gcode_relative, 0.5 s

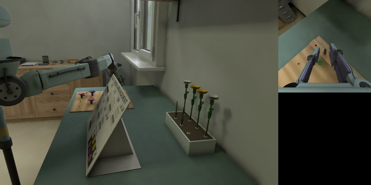R 717 669 99, 40 40 -82, 71 -71 0, 30. Base. Camera 565 -708 465, 20 93 -31, 98 -21 2

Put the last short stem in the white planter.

G91 G1 X2.1 Y2.3 Z-2.3
